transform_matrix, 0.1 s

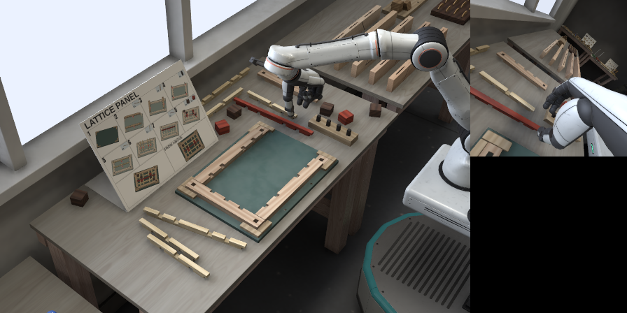R 600 202 82, -1 -1 -100, -2 -100 1, 46, tips 21 33 177, 34 101 178, 9 100 178, -14 57 94, -30 55 85. Base. Camera -255 1600 1318, 47 -58 -67, -78 -62 0
matrix: 1.000 -0.016 -0.011 0.600 -0.016 -1.000 -0.007 0.202 -0.011 0.007 -1.000 0.082; gripper: 0.046; thumb: 0.021 0.033 0.177; index: 0.034 0.101 0.178; middle: 0.009 0.100 0.178; ring: -0.014 0.057 0.094; little: -0.030 0.055 0.085
base: 0.000 0.000 0.000

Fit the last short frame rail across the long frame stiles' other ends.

matrix: 1.000 -0.024 0.000 0.634 -0.024 -1.000 -0.009 0.162 0.000 0.009 -1.000 0.083; thumb: 0.021 0.032 0.177; middle: 0.009 0.101 0.178; little: -0.030 0.055 0.084
